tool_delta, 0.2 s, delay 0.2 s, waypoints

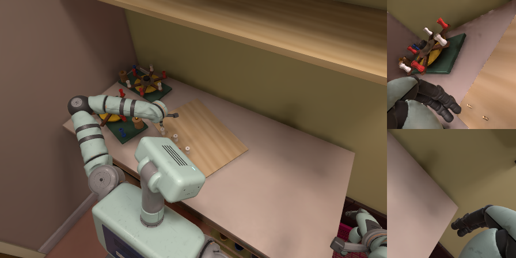R 361 588 126, -1 100 0, 53 0 84, 81, tips 13 -10 103, 18 89 104, 3 90 105. L -186 817 684, 0 100 0, 32 0 -95, 32, tips 12 -17 104, 20 -62 106, 5 -62 105. Base. Camera 919, -2 79 61, 100 3 0

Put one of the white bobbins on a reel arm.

R501500500500500500500 L502506516499500500500t500499500i500500500m500500500 B500500499
